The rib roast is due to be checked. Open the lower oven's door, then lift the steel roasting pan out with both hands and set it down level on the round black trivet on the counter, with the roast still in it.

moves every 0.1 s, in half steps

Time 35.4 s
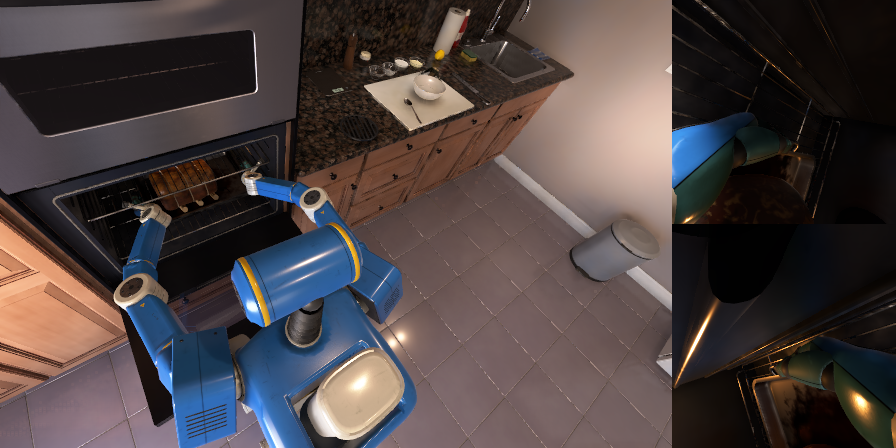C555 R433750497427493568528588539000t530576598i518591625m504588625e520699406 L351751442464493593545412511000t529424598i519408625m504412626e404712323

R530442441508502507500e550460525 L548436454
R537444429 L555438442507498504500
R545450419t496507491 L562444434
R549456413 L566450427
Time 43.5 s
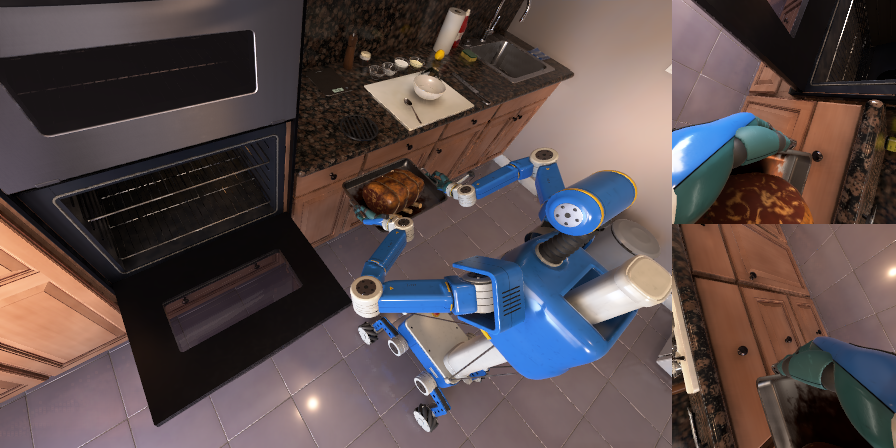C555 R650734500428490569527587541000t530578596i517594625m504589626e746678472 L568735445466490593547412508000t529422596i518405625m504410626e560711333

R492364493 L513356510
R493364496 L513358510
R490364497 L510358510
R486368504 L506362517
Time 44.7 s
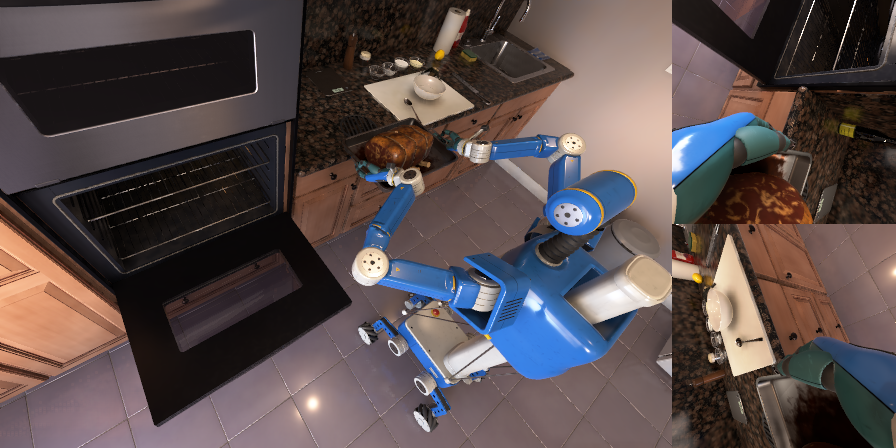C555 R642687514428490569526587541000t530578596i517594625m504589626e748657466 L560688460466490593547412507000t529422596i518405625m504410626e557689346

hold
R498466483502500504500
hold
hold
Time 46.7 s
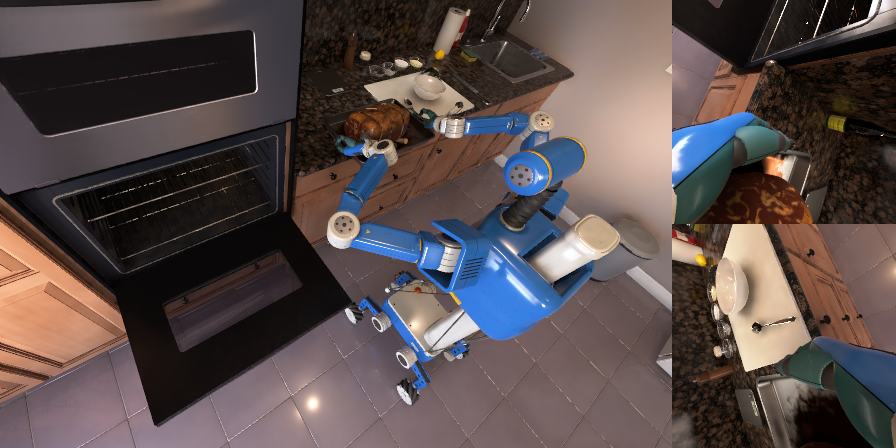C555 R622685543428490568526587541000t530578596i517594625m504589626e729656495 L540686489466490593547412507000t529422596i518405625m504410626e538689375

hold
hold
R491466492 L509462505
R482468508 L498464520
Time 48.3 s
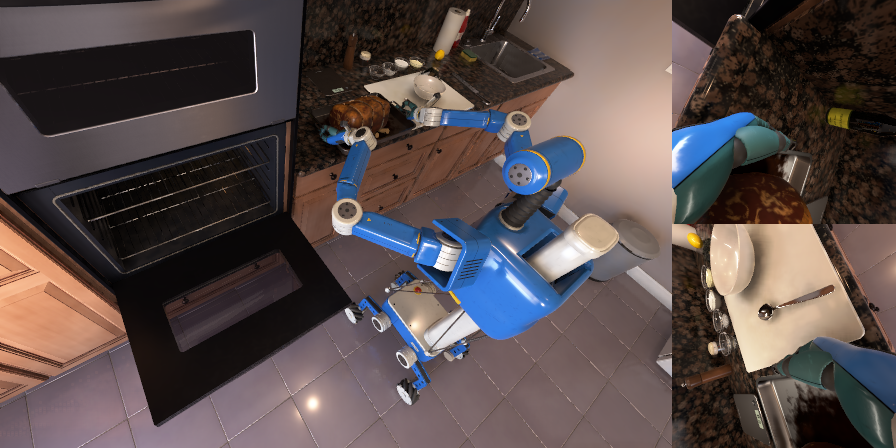C555 R607693566428492569527588539000t530578596i517594625m504589626e712663500 L525694512465492593545411509000t529422596i518405625m504410626e542692390

R496484486494500499500 L513478498495496497500
R496490486492502498500 L514484499493498496500
R495494488491502495500 L512490500491498495500
R494498487491500495500 L512494500491496492500
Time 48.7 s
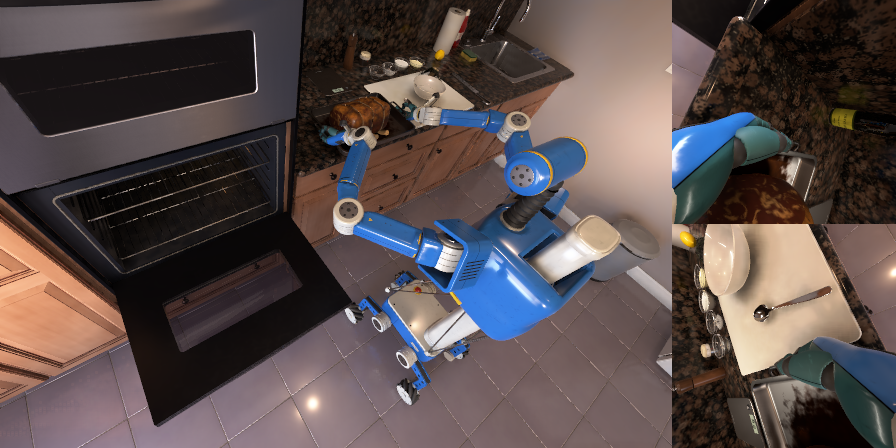C555 R607696566428496569529589536000t531578595i518589625m504585625e710663500 L525696511465495594544411512000t530424597i519408625m505413626e543692391

R492496486491500495500t495505494i503493501m499493499 L512496503491496492500i502510501
R491498488493500496500t496503497i503495500 L512500503491496492500
R491500488t496502497i503497500m498495499 L512500503492498493500t495490490i501507501m498506500
R491500488494500499500t496502498i502498500m498496500 L511502502t494490489
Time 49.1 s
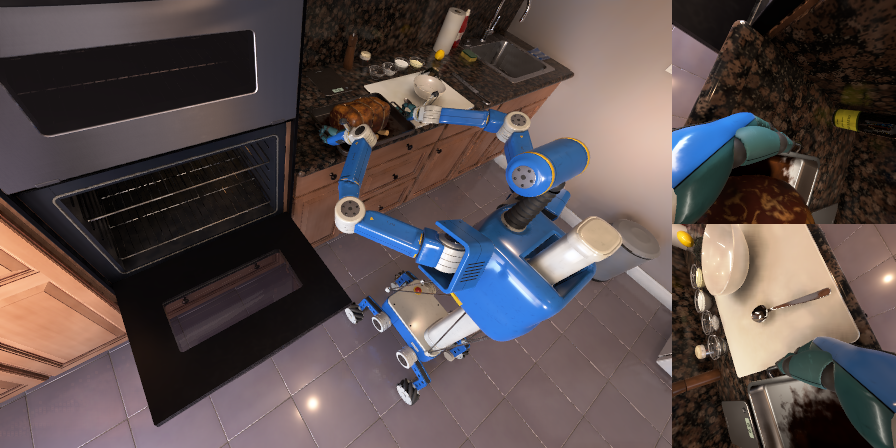C555 R607696566428500569532589533000t530580593i519587625m505583625e709663500 L525696512465499594543411515000t531426599i520410626m505414626e543691393

Ri502499500m498497500 L511502502495498493500
hold
hold
hold
R494500487t498501499i501499500m499498500 L511502502497496494500t497494494i500503500m499503500
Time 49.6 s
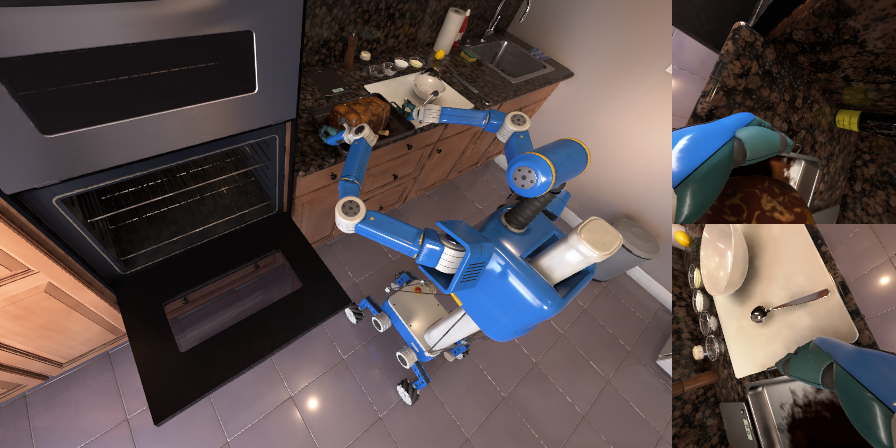C555 R607697566428502569533589532000t531579594i520587625m504583625e708663500 L525696511465501594542411516000t531426599i520411626m504414626e543691393

R497502489t500500499i500499500m501500500 L508504498t500499500i500499500m500499500
R502502489t501498501i500502500m500502500 L506506494496496495500t501501501i500497500m500497500
R507504492496502500500t501497503i500505500m500504500 L503506490496494495500t501501500
R513504489495504497500t503486512i500507500m499506500 L504506486495492497500t500500499
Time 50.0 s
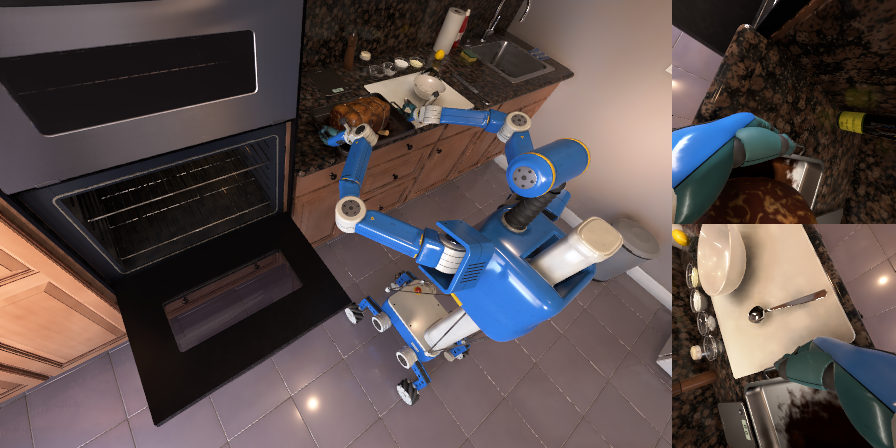C555 R608698566428503569533589531000t533576597i520591625m504586625e709663500 L525697511463503593541411519005t533430602i521408626m504412626e543691393

R518504485494508494500t493455526i501504500 L506504478493490496500t500501500m500502500
R522500474493512492500t483435525i501498500m500499500 L515502467489488496500t497530518i500498500m500505500
R524498466492514491500t483448516i501494500m500494500 L523500460486486496500t492544521i500501500
R529496457490514490500t488473504i500492500 L530496455486484496500t488545518i500504500
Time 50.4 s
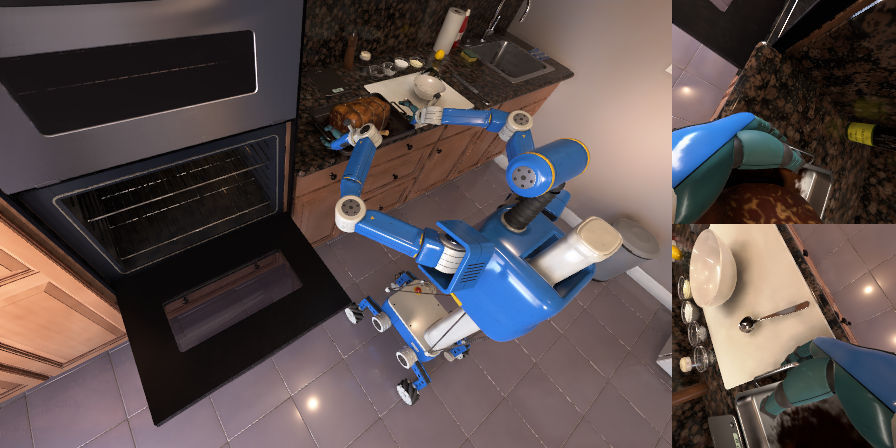C555 R612699561433510574540588524056t519515625i521589625m504585626e710661500 L527699505457511590537412528035t529462621i521408626m504416626e543690393

R533496450490516490500t497492500i500493500e502474492 L533496450486484496500t490528507i500507500
R539494444492514491500t498498500i500495500 L538494446487486495500t496516501i500508499m500501499
R542494439493512492500t497499499 L542494439489488496500t498510500i501506499
R548490433494508494500t498499500 L546490432495490497500t494508500
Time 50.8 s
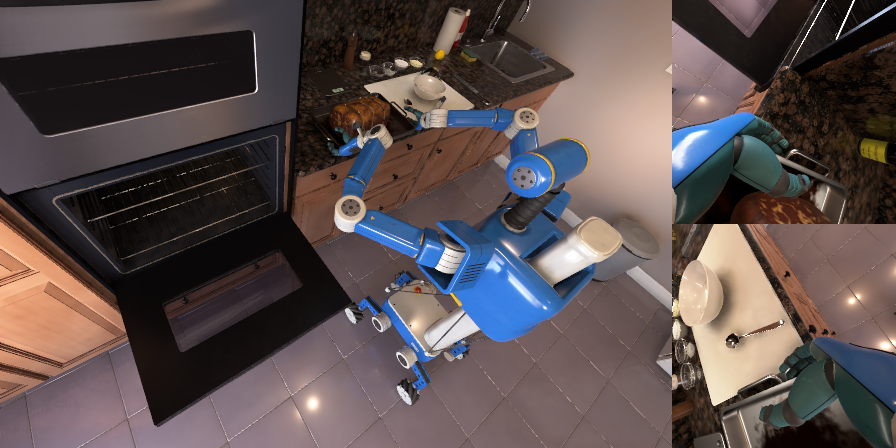C555 R619699551441518578547587516056t515512625i521583625m504583626e712657498 L534699494450519585532413538053t522485625i521417625m504417625e543688392

R553486429498506496500 L550486425t493505500i500501500
R556480424502502501500t500499500 L551480419502498501500e486502460
R556476419505500503500 L553474415503500502500t498502499
R556470419504498505500 L553470415505502503500t499502500
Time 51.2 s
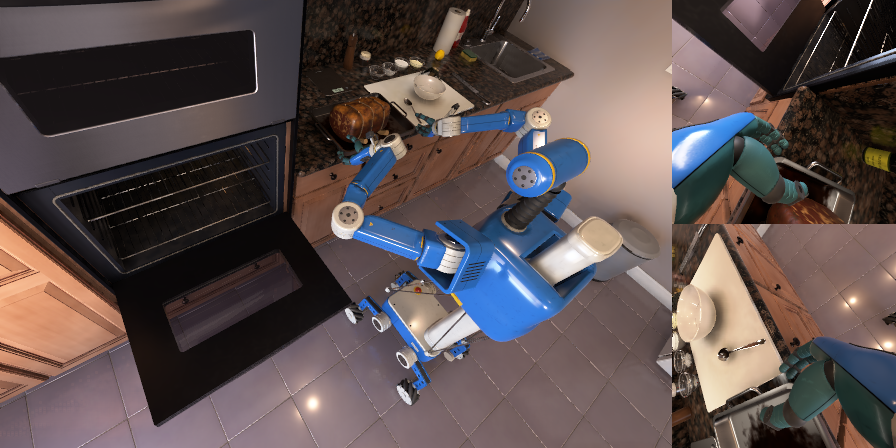C555 R629696537442517579547587516057t515511625i521583625m504583626e721654496 L544695480449517584532413538056t516488624i521417625m504417625e540687385

R555466421504496505500 L551466419505502503500
R548466433 L543466433505502503500
R538468446503498502500 L536470445503502502500e492462465
R526474462503498502500 L526474459
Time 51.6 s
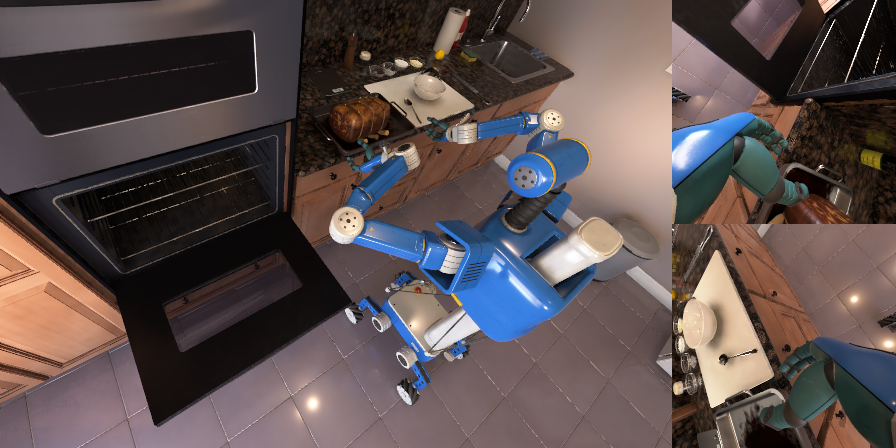C555 R638690525440514579545587519057t515511625i521583625m504583626e731651492 L551690468450514585534413534058t515490625i521417625m504417625e538684377

R519482472 L517480471502502501500
R512488484 L512488484
hold
hold
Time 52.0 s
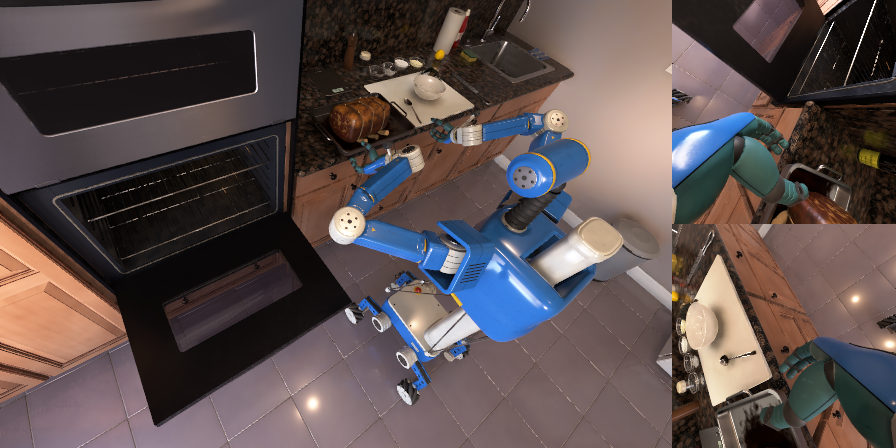C555 R640688522439513578544587520057t515511625i521583625m504583626e734650491 L553688465450513586535412534058t515490625i521417625m504417625e538680375

hold
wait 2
R498496499
hold
hold
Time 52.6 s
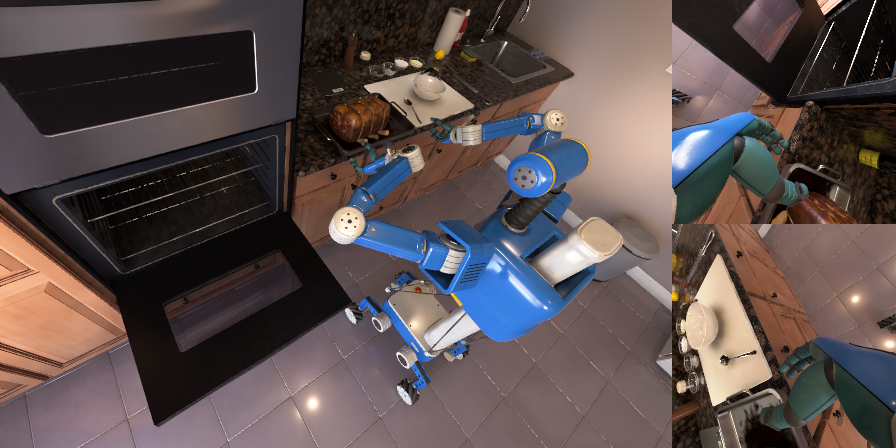C555 R639688522439513578544588520057t515511625i521583625m504583626e733650491 L553688465450513586535412534058t515490625i521417625m504417625e538680375

hold
R502498497
hold
hold
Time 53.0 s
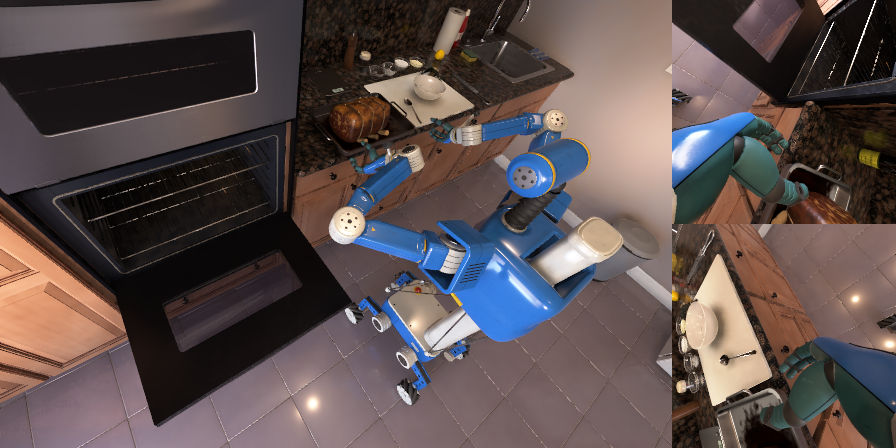C555 R639688522439513578544587520057t515511625i521583625m504583626e733650491 L553688465450513586535412534058t515490625i521417625m504417625e538680375

hold
hold
hold
hold
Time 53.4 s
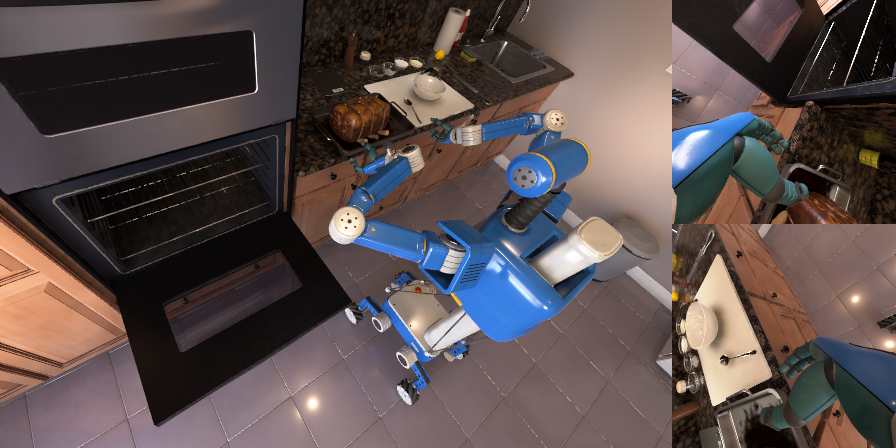C555 R639689522439513578544587520057t515511625i521583625m504583626e733650491 L553688465450513586535412534058t515490625i521417625m504417625e538680375

hold
hold
hold
hold
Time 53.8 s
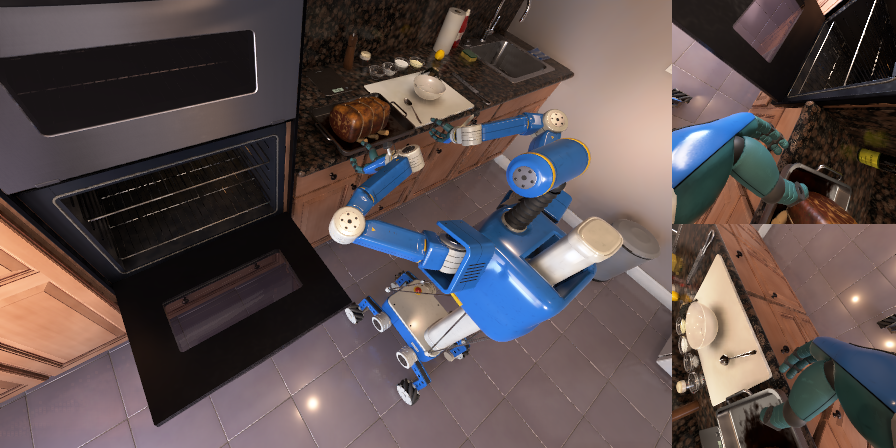C555 R639689522439513578544587520057t515511625i521583625m504583626e733650491 L553688465450513586535412534058t515490625i521417625m504417625e538680375

done
